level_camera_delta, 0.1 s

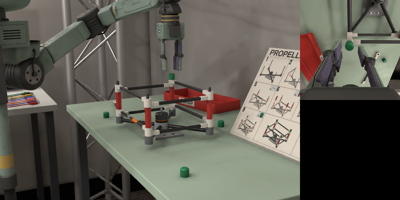R 70 189 1465, 0 100 0, -92 0 -39, 36. Base. Camera 389, -1 21 98, 100 3 0

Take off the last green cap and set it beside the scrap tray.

R500508501
